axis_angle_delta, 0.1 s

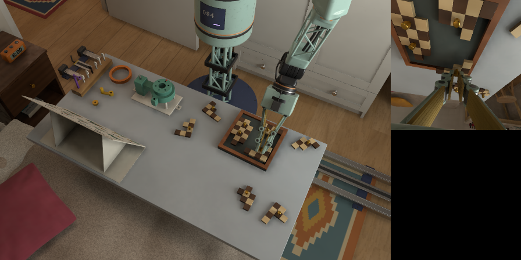R 565 443 75, 62 1 -79, -2 100 -1, 11. Camera 1377 594 1350, -49 -28 -83, -47 88 -1

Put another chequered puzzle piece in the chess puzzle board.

position: 0.0 0.1 -0.8; rotation: 0.19 0.20 -0.96 0.4; gripper: 0.0
